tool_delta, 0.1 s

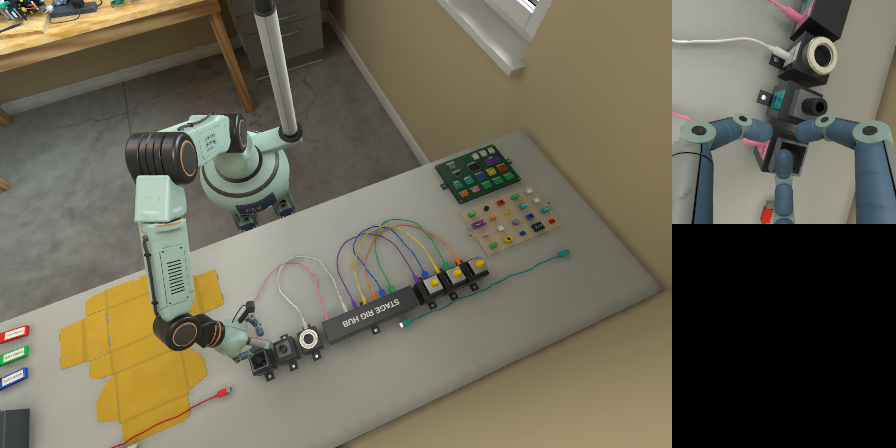R -234 904 98, 51 86 -2, 22 -15 -96, 25, tips 0 -21 133, 18 10 133, -18 10 133. Base. Camera 1019, -4 90 44, 100 4 0

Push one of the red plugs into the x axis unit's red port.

R458512493506506483500t500500500i500500500m499500500 B500500500
